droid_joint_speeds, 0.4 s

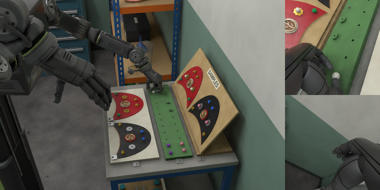R joints 37 122 -8 118 116 -70 20, 365 -388 546, 0 0 -100, 100 0 0, 81, tips 13 -10 103, 18 89 104, 3 90 105, -11 90 102, -24 88 86. L joints 14 54 -36 78 71 -33 -23, 490 369 6, 0 0 -100, -91 41 0, 10, tips 14 -23 90, 15 -55 91, 5 -36 62, -8 -34 55, -18 -33 50. Torso joints 904. Base. Camera 517 -871 923, -5 80 -60, 100 5 -2

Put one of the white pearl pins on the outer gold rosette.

[0.00, 0.00, 0.00, 0.00, 0.00, 0.00, 0.00, 0.00, 0.000, 0.000, 0.000, 0.000, 0.000, 0.000, 0.000, 0.000, 0.000, 0.000, 0.000, 0.000, 0.000, 0.000, 0.000, 0.00, 0.00, 0.00, 0.00, 0.00, 0.00, 0.00, 0.96, 0.000, -0.009, 0.000, 0.001, 0.013, 0.001, 0.000, 0.000, 0.000, 0.000, 0.000, 0.000, 0.000, 0.000, 0.000, 0.000, 0.000, 0.000, 0.000]
